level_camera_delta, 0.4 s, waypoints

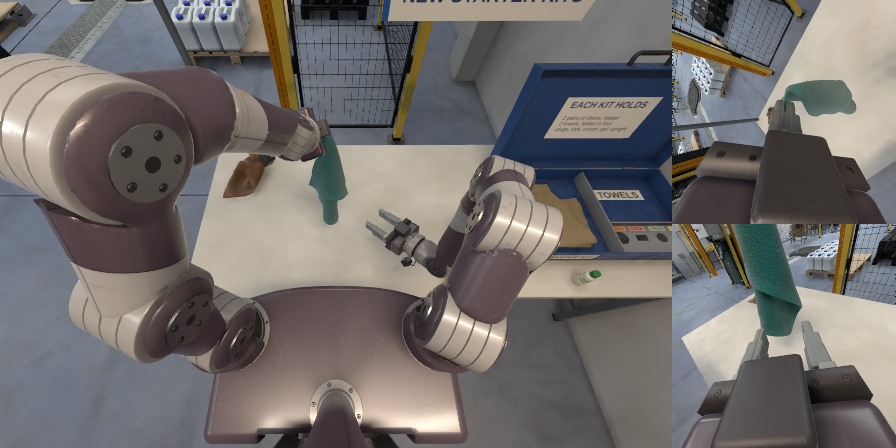R 122 719 394, -69 21 69, 71 1 71, 50. L -48 461 481, 11 68 72, 33 66 -68, 3. Base. Head 0 62. Camera 1756, 0 88 47, 100 0 0

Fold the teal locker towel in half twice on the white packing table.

R500500500 L498500497492481487497 B500500500
